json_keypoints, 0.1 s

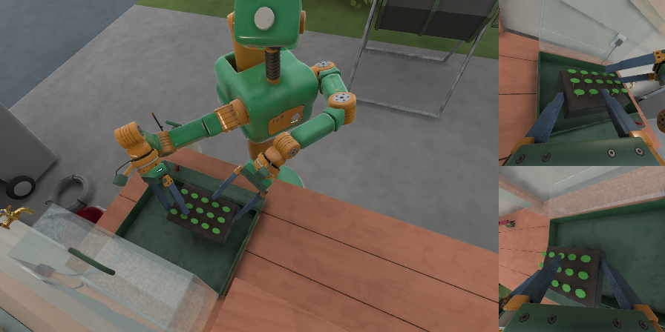R 261 -433 124, 57 4 -82, -69 -52 -51, 80. L 322 -303 121, 8 -86 -51, -76 -38 52, 72. Camera 641 -323 775, -52 17 -84, 45 89 -10
{"right": {"points": [192.3, -438.0, 222.6, 295.4, -407.2, 149.6, 226.8, -459.6, 99.1]}, "left": {"points": [312.2, -200.3, 182.2, 286.5, -320.5, 144.8, 356.5, -285.3, 96.6]}}

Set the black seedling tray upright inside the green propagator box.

{"right": {"points": [193.7, -436.5, 222.2, 297.7, -403.8, 151.2, 230.0, -455.5, 98.8]}, "left": {"points": [309.3, -203.0, 181.5, 281.9, -323.2, 146.5, 350.6, -291.0, 97.9]}}
